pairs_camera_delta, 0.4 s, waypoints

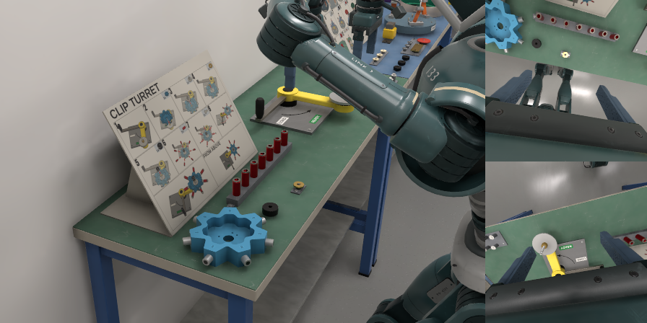R 318 -278 1613, -1 87 50, -46 44 -77, 110. L 127 -193 1342, -1 87 50, 46 -44 77, 110. Base. Camera 798, 1 -87 -50

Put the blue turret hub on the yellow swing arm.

R: position x=+0 y=+0 z=+0 | L: position x=+0 y=+0 z=+0 rotation rx=+0.0 ry=+0.0 rz=+0.0 | base forward=+24 left=+62 turn_left=-2.2
